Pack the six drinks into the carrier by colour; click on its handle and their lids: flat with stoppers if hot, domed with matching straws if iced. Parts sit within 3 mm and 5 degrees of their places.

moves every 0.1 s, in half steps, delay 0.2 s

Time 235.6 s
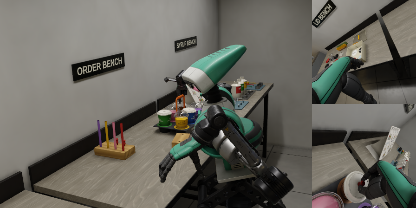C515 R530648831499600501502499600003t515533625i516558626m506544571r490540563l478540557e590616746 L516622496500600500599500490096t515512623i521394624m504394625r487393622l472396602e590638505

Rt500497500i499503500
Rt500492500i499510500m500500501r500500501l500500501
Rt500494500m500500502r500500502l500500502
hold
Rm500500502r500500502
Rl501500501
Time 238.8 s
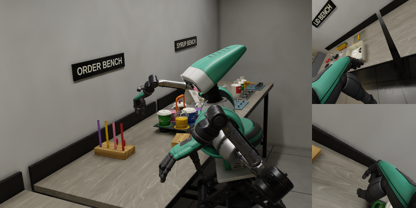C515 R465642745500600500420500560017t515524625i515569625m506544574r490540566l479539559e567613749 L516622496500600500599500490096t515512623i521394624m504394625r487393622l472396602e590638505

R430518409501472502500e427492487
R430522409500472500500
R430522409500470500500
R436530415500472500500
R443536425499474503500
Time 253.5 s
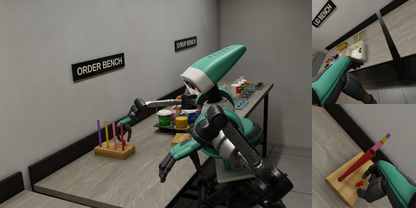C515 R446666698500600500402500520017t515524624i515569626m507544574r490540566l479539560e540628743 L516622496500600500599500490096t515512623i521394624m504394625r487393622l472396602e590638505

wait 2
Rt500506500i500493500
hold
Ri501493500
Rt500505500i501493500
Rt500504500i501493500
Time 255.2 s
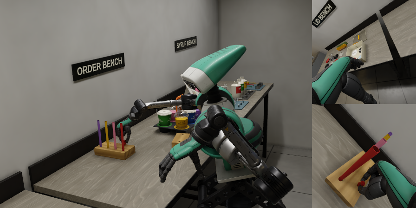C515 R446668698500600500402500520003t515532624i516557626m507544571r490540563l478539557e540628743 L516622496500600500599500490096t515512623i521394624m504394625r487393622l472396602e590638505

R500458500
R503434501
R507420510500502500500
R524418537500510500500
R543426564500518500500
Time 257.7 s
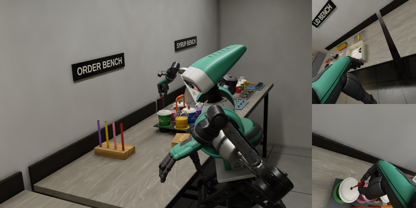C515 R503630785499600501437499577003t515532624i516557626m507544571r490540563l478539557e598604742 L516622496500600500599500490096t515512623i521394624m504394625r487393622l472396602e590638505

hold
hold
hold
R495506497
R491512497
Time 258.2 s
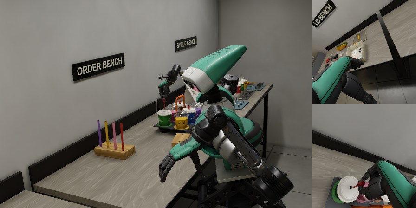C515 R503633785499600501438499578003t515532624i516557626m507544571r490540563l478539557e599604742 L516622496500600500599500490096t515512623i521394624m504394625r487393622l472396602e590638505

R493516498
R497518499
R500524500
R500530500t501503499i500497499m500500499
R500536500
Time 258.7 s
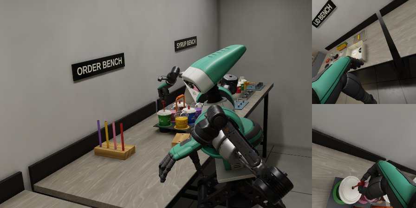C515 R502637785499600501437499578003t515532624i516556626m507544571r490540563l478539557e599604742 L516622496500600500599500490096t515512623i521394624m504394625r487393622l472396602e590638505

R500538500
R502536499
R502530499
R500524500
R499518498
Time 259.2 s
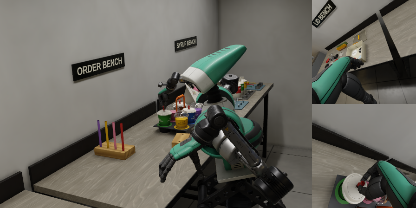C515 R502646785499600501437499578003t515532624i516556626m507544570r490540563l478539557e600603741 L516622496500600500599500490096t515512623i521394624m504394625r487393622l472396602e590638505

R497510499
hold
R500502500
hold
hold
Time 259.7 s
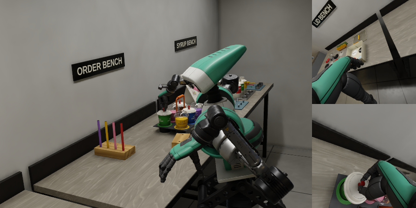C515 R502648785499600501437499578003t515532624i516556626m507544570r490540563l478539557e600603741 L516622496500600500599500490096t515512623i521394624m504394625r487393622l472396602e590638505

Rt501502500i500499500
Rt500499500i500500501
Ri500501500
Rt500498500i500501499
Rt500498500i500502499
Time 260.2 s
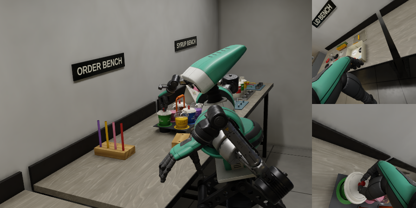C515 R502649785499600501437499578004t515532624i516557627m507544570r490540563l478539557e600603741 L516622496500600500599500490096t515512623i521394624m504394625r487393622l472396602e590638505

Rt500497500i499504500
Rt500492500i499511500m500500502r500500501l500500501
Rt500493500i499511500r500500502l500500502
Rt500496500m500500502
Rm500500502r500500502
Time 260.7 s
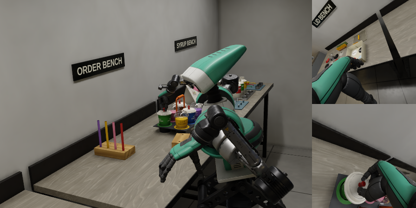C515 R502649785499600501437499578013t515526624i515563626m507544571r490540563l478539557e600603741 L516622496500600500599500490096t515512623i521394624m504394625r487393622l472396602e590638505

Rt500501500i500501500l501500501
Rm499500502
R500488500e498506501
R500470500e499510503
R491458490500496500500e493506504
R477452474500492500500e486504509
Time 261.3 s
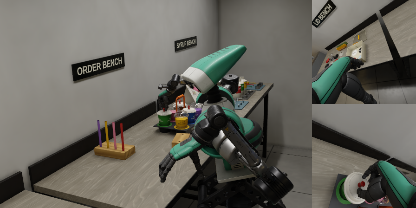C515 R502647785499600501438499578017t515524624i515570626m506544574r490540566l479539559e600604741 L516622496500600500599500490096t515512623i521394624m504394625r487393622l472396602e590638505

R461466454500486500500
R443474436500482500500
R433486425500480500500
R430492421500478500500
R432496423500478500500
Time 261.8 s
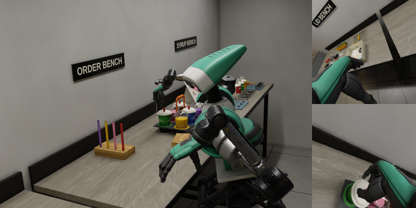C515 R493639775499600501430499571017t515524624i515570626m506544574r490540566l479539559e596605743 L516622496500600500599500490096t515512623i521394624m504394625r487393622l472396602e590638505

R436498428500480500500
R443498438500482500500
R452498448500484500500
R468498464500490500500
R486500481
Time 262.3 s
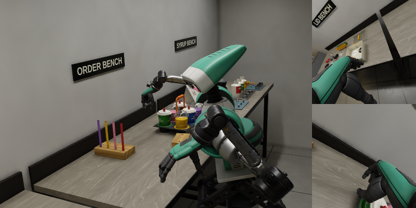C515 R477638757499600501419499558017t515524624i515570626m506544574r490540566l479539559e583608748 L516622496500600500599500490096t515512623i521394624m504394625r487393622l472396602e590638505

hold
hold
hold
hold
Rt500496501i499505501
Rt500485502i499517502
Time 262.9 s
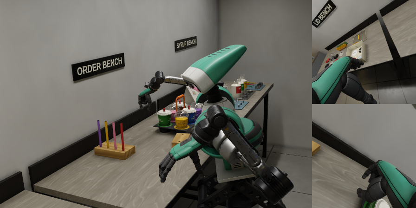C515 R475638753499600501417499556017t515524624i515570626m506544574r490540566l479539559e578609749 L516622496500600500599500490096t515512623i521394624m504394625r487393622l472396602e590638505

Rt500473501i500528500
Rt500469498i500530497
Rt500477496i501520496
hold
hold
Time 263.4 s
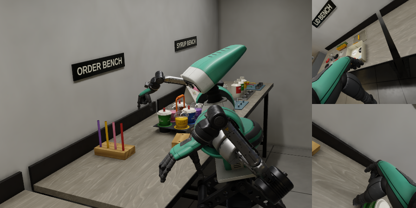C515 R474638753499600501417499556066t515493624i515603625m506544574r490540566l479539559e578609749 L516622496500600500599500490096t515512623i521394624m504394625r487393622l472396602e590638505

Rt500498500
hold
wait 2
R485498484500494500500t500507502i500494502
R468494464500490500500t500512502i500488502
R449492445500484500500t500515501i499485500
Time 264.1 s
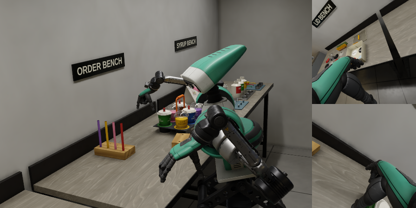C515 R474637753499600501416499555071t515489623i515605624m506544574r490540566l479539559e578610749 L516622496500600500599500490096t515512623i521394624m504394625r487393622l472396602e590638505

R439492433500482500500t500512498i500488497
R429490419500478500500t500509493i500491490
R425490412500474500500t500510487i501489484
R421488407500472500500t501510484i501489485
R420488410500474500500t501510488i501490491e401516478
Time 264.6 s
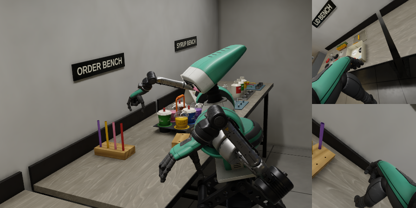C515 R458635735499600500408499540040t515509619i515583616m506544574r490540566l479539559e559616749 L516622496500600500599500490096t515512623i521394624m504394625r487393622l472396602e590638505

R419488408500474500500t501512493i501491497
R420488410500474500500t500507497i501495498m500500499r500500499l500500499
R420490410500472500500t500502499i500499500m501500500r500500501l500499500
R422490411500474500500t500501500i500499501
R428492416500476500500m500500501r500500501l500500501
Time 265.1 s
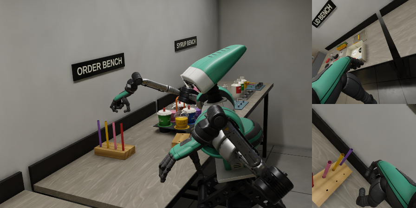C515 R440633714500600500402500520020t516522606i517571607m506544574r490540565l479539559e538618743 L516622496500600500599500490096t515512623i521394624m504394625r487393622l472396602e590638505

R435494426498478501500t500502500
R452504446499486503500t501508498i501492497m500500499r500500499l500501499
R470514465501494502500t502516495i503484493m500500497r500500497l501500497
R487514485t501500500i500501500m500499500r499500500l501500500
R494506495t500495502m500500501r500500501l500500501
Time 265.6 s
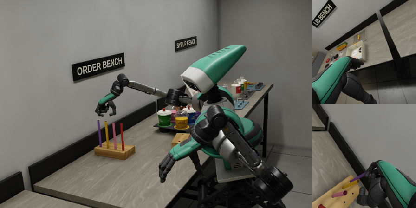C515 R424633695501600500400501502009t517529605i518563605m506544573r490540565l479539559e518618730 L516622496500600500599500490096t515512623i521394624m504394625r487393622l472396602e590638505

hold
hold
hold
R503512501
R503524501
R503534501
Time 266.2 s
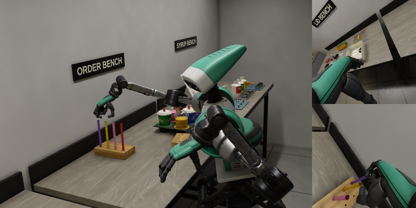C515 R423634695500600500400500502017t517525607i517570608m506544574r490540566l479539560e518619729 L516622496500600500599500490096t515512623i521394624m504394625r487393622l472396602e590638505

R501536502
R501534502
R502528499
R502516499
hold
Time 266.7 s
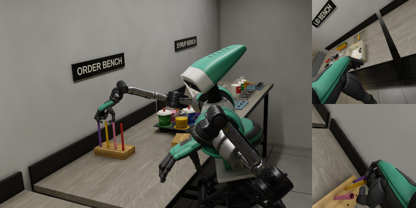C515 R424642695500600500400500502017t517524607i517570608m506544574r490540566l479539560e520622731 L516622496500600500599500490096t515512623i521394624m504394625r487393622l472396602e590638505

R500500500498500501500
hold
hold
Rt500505500i500495500
hold
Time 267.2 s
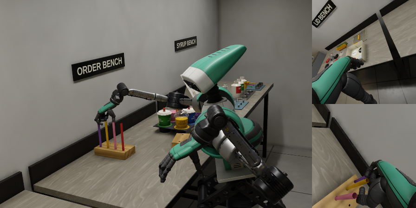C515 R424643695500600500400500502017t517524607i517570608m506544574r490540566l479539560e520623731 L516622496500600500599500490096t515512623i521394624m504394625r487393622l472396602e590638505

hold
Ri500495500
Rt500501500i500495500
Rt500501500
Rt500503500i500495500
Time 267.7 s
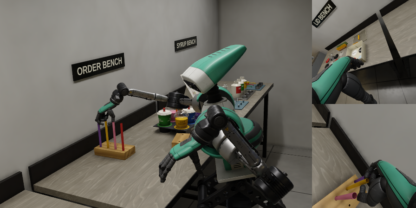C515 R424643695500600499400500502009t517529607i518564608m506544574r490540566l479539560e520623731 L516622496500600500599500490096t515512623i521394624m504394625r487393622l472396602e590638505

Rt500504500i500495500
Ri500495500
Rt500503500i501495500
Rt500499499i500499499r500500499
Rm500500499l500500499
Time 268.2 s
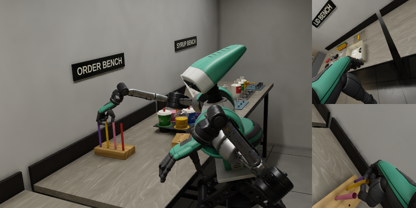C515 R424643695500600500400500502002t517533607i518557609m506544574r490540566l479539560e520623731 L516622496500600500599500490096t515512623i521394624m504394625r487393622l472396602e590638505

hold
Rt500501500i500499500r500500499
Rm500500499
Rt501501500
hold
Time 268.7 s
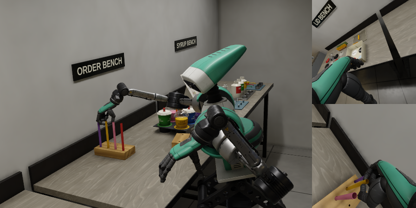C515 R424643695500600500400500502003t517532607i518557608m506544573r490540565l478539559e520623731 L516622496500600500599500490096t515512623i521394624m504394625r487393622l472396602e590638505

R501496502
R501482502
R501462502
R502440499l501500499
R508426504500502500500
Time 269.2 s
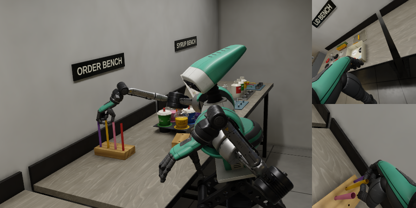C515 R424641695500600499400500502003t518532607i518557608m506544573r490540565l478539559e520622731 L516622496500600500599500490096t515512623i521394624m504394625r487393622l472396602e590638505

R529424518500510500500
R555430537500518500500
R577440552500524500500
R585450559500526500500
R588458561499526498500
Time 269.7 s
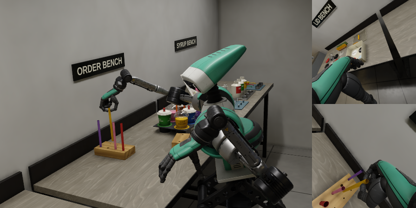C515 R431624700499600500401500510003t518532607i518557608m506544573r490540565l479539558e521616732 L516622496500600500599500490096t515512623i521394624m504394625r487393622l472396602e590638505

R590464562501526497500
R590466562501526497500
R592468561499526498500
R593468563499524498500
R593470563499524498500
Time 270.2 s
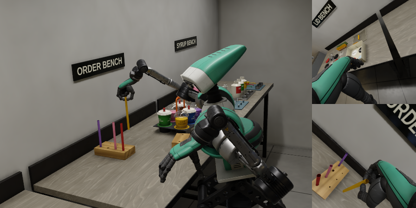C515 R453615715499600500405499533003t518532607i518557608m506544573r490540565l479539558e537613743 L516622496500600500599500490096t515512623i521394624m504394625r487393622l472396602e590638505

R593472563499526498500
R593474563499526498500
R593474563499526498500
R593474563500526500500
R593476563502526499500
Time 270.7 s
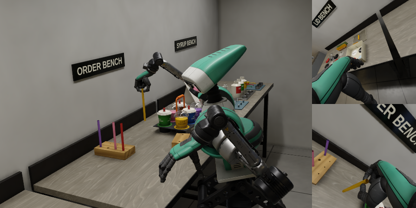C515 R476608731499600500415500552003t518532607i518557608m506544573r490540565l479539558e557611748 L516622496500600500599500490096t515512623i521394624m504394625r487393622l472396602e590638505

R593476563501524497500
R593478563499526498500
R593478563499526498500e569502491
R593482563500526500500e567504488
R593484563500524500500e574498481
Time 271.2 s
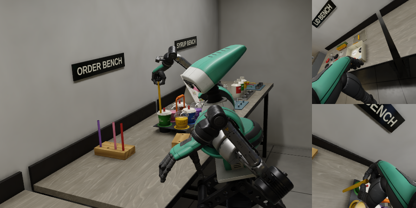C515 R499602747499600500429500570003t518532607i518557608m506544573r490540565l479539558e577609749 L516622496500600500599500490096t515512623i521394624m504394625r487393622l472396602e590638505

R593488563499524498500e591482470
R592494561499524498500e598472459
R582502554502524499500e593466450
R569510546502520499500e585468449
R543526531500512500500e564478455
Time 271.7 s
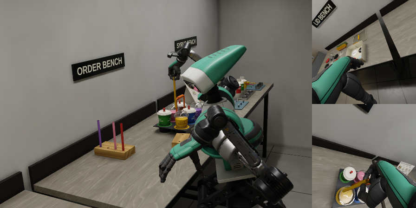C515 R524599764500600499447500585003t518532607i518557608m506544573r490540565l479539558e603605740 L516622496500600500599500490096t515512623i521394624m504394625r487393622l472396602e590638505

R522532516e544492467
R506526505
R503510501
hold
hold
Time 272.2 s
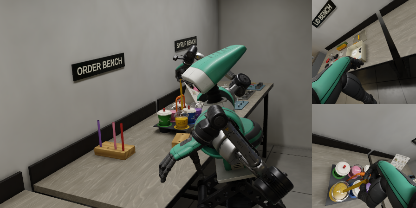C515 R530604769500600499452500587003t518532607i518557608m506544573r490540565l479539558e613603733 L516622496500600500599500490096t515512623i521394624m504394625r487393622l472396602e590638505

hold
hold
R496506501504500501500
R492516502508500500500
R494528502
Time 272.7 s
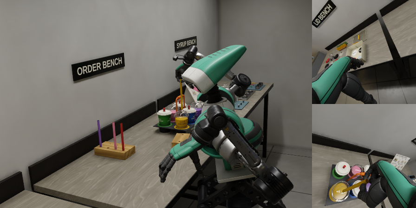C515 R530605769500600500452500587003t518532607i518557608m506544573r490540565l479539558e613603733 L516622496500600500599500490096t515512623i521394624m504394625r487393622l472396602e590638505

R496538501
R500554500
R500566500
R500576500
R500578500e525518480
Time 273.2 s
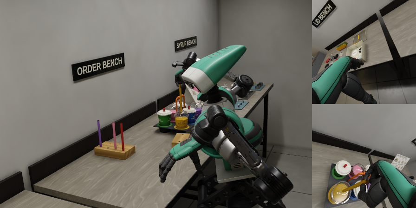C515 R529614769500600503451497587003t518532607i518557608m506544573r490540565l479539558e616604731 L516622496500600500599500490096t515512623i521394624m504394625r487393622l472396602e590638505

R502574499e522520483
R500566500
R500552500
R500540500
R500522500
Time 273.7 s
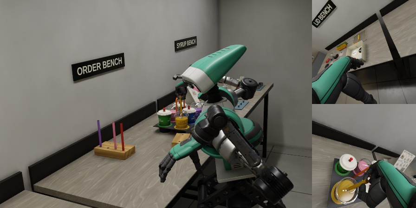C515 R529633769500600503451497587003t518532607i518557608m506544573r490540565l479539558e621608726 L516622496500600500599500490096t515512623i521394624m504394625r487393622l472396602e590638505

hold
hold
hold
hold
R499508498
R499518498501500502500
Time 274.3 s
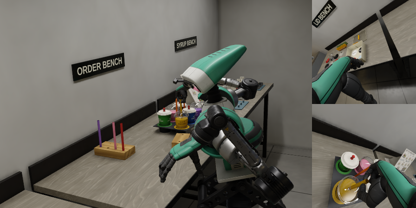C515 R529637769500600503451497587003t518532607i518557608m506544573r490540565l479539558e623608725 L516622496500600500599500490096t515512623i521394624m504394625r487393622l472396602e590638505

R499522498
R500516500
R500512500
R500512500
R500510500
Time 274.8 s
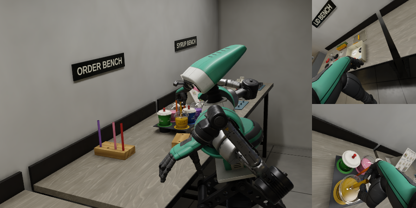C515 R529640769499600503451496587003t518532607i518557608m506544573r490540565l479539558e623608724 L516622496500600500599500490096t515512623i521394624m504394625r487393622l472396602e590638505

R500506500
hold
hold
hold
Re497510503
R500502500i500499500
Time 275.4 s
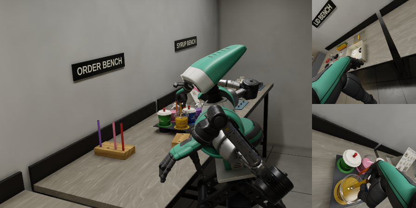C515 R529642769499600503451496587003t518532606i518557608m506544573r490540565l479539558e624608723 L516622496500600500599500490096t515512623i521394624m504394625r487393622l472396602e590638505

Rt500499500i500501500
R500502500t500498500i500502500
Rt500497501i500503500
Rt500496500i500504500
Rt499492500i498511500m500500501l500500501
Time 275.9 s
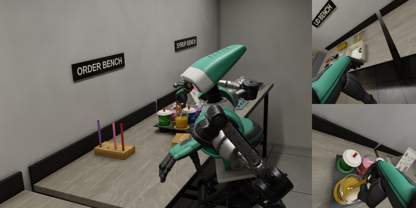C515 R529642769499600503451497587005t518531607i518558608m506544573r490540565l479539558e624610724 L516622496500600500599500490096t515512623i521394624m504394625r487393622l472396602e590638505

Rr500500501
Rt499497500
Rm500500501l500500501
Ri500501499
R500500500
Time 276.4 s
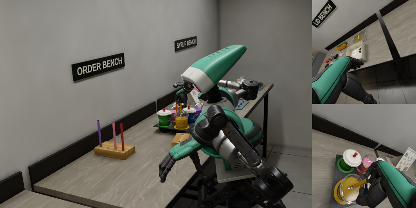C515 R529642769499600503451497587017t517524607i517569608m506544574r490540566l479539559e624610724 L516622496500600500599500490096t515512623i521394624m504394625r487393622l472396602e590638505

R500502500
hold
R500502500
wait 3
R500476500
R497454499
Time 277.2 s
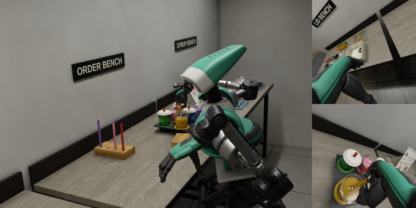C515 R529643769499600503451497587017t517524607i517570607m506544574r490540566l479539559e624610724 L516622496500600500599500490096t515512623i521394624m504394625r487393622l472396602e590638505

R484436490500496500500
R464432480500492500500
R437442465499488498500e446488550
R414458451499486498500e429492562
R399474443498484501500e415494564
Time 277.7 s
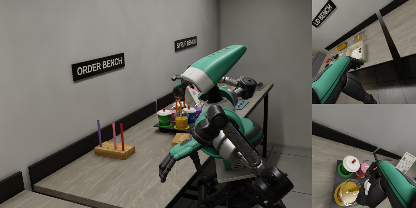C515 R525630766499600503449496586017t517524607i517570607m506544574r490540566l479539559e620607727 L516622496500600500599500490096t515512623i521394624m504394625r487393622l472396602e590638505

R396480442498482501500e408496560
R396486440500482500500e398500557
R396488440500482500500e390508551
R396492440500482500500e381518543
R396494442498482501500
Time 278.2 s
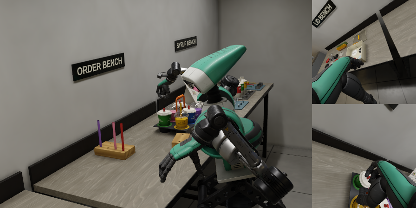C515 R500624752499600503437497577017t517524607i517570607m506544574r490540566l479539559e599606742 L516622496500600500599500490096t515512623i521394624m504394625r487393622l472396602e590638505

R396494440498482501500
R396494440500482500500
R397496438500482500500
R398498440500484500500
R396500440500482500500
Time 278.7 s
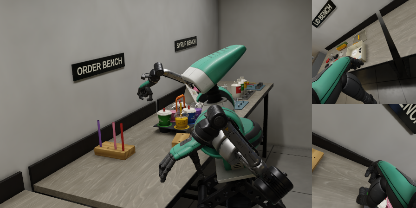C515 R474623737499600501425499567017t517524607i517570607m506544574r490540566l479539559e567612749 L516622496500600500599500490096t515512623i521394624m504394625r487393622l472396602e590638505

R396500440500482500500
R396500440500482500500
R396500440501482502500
R396504440501482502500
R398506440501484502500
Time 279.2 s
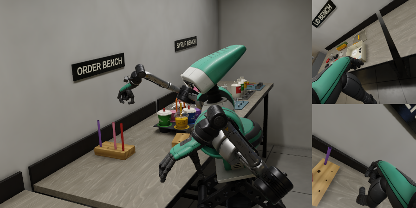C515 R448623722501600500416500555017t517524607i517570607m506544574r490540566l479539559e537617743 L516622496500600500599500490096t515512623i521394624m504394625r487393622l472396602e590638505

R398510440499484503500
R398514442499482503500
R407522449501482502500
R419528456501486502500
R446540473501492502500
